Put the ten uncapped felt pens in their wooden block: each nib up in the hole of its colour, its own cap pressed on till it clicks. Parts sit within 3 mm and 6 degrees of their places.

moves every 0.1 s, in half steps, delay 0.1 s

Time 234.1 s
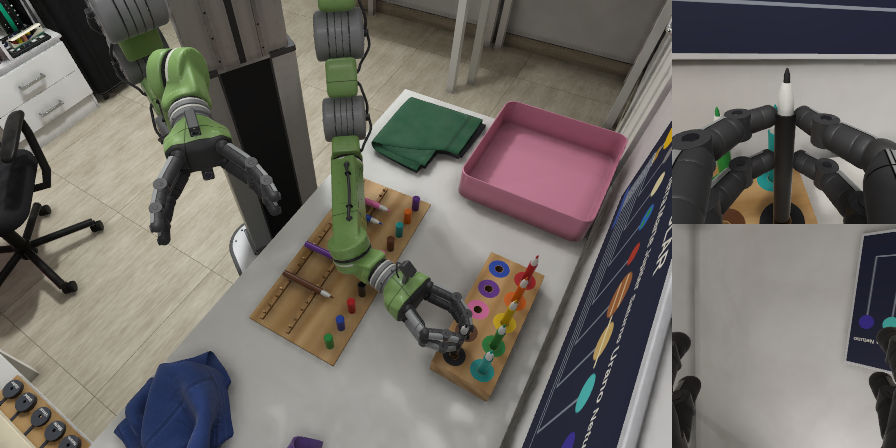C553 R455611343533521408593510535126t518426647i518574647m482574647r482426647e407657440 L540683329572504430430500428009t518513646i518488646m482488646r482513646e494662448

hold
L500504500
L500508500497500499500
L501514502
L499520503498500501500
L499526503
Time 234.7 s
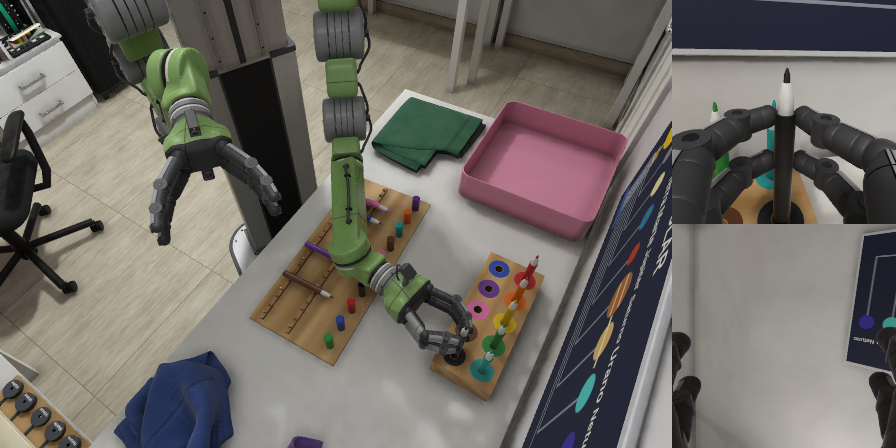C553 R455611342533521408593510535126t518426647i518574647m482574647r482426647e407657440 L540686329572503430430499428009t518513646i518488646m482488646r482513646e494662447

L499530503t500491496i500511495m500511495r500488495
L499530503t500497499i500504499m500504499r500496499
L499522503t500501500i500499500m500499500r500501500
L499514503t500502500i500499500m500499500
L499506503t500502500i500499500m500498500r500502500
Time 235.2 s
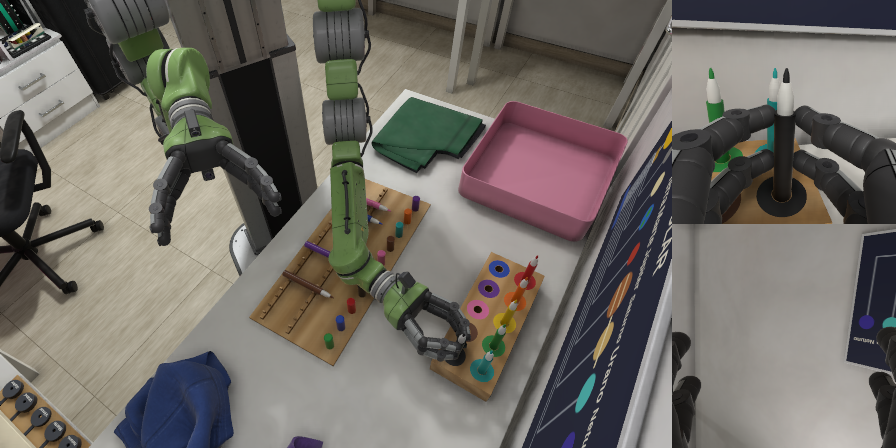C553 R455611342533521408593510535126t518426647i518574647m482574647r482426647e407657440 L540693329572503430430499428012t518515647i518486647m482486647r482514647e494661444

L499502503t500502500i500498500m500498500r500502500
Lt500505500i500494500m500494500r500506500
Lt500505500i500493500m500494500
hold
Lt500502500
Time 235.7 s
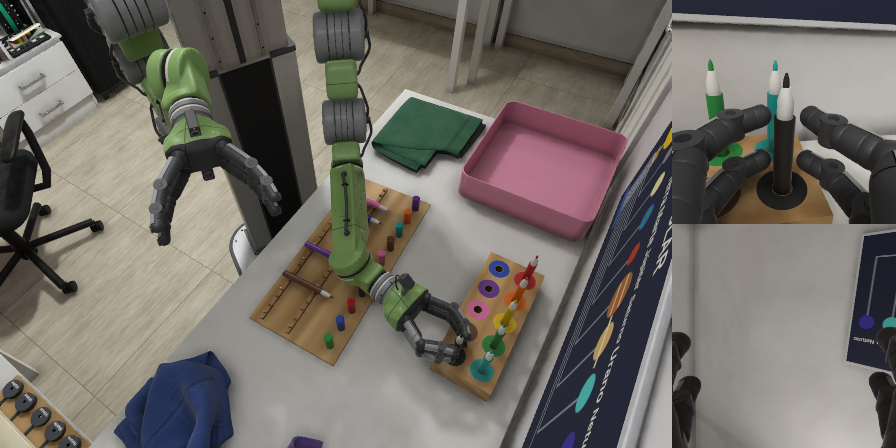C553 R455611342533521408593510535126t518426647i518574647m482574647r482426647e407657440 L540694329572503430430499428024t518520647i518481647m482480647r482520647e494661444

Lr500501500
hold
hold
hold
hold
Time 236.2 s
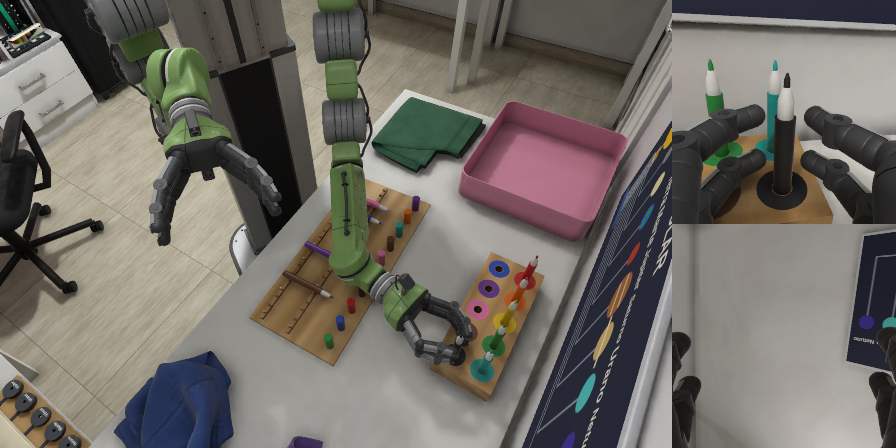C553 R455611342533521408593510535126t518426647i518574647m482574647r482426647e407657440 L540694329572503430430499428027t518521647i518479647m482479647r482521647e494661444

L501484502
L499468503502500503500
L498456504507498507500
L491454508513498513500
L471462518519500519500
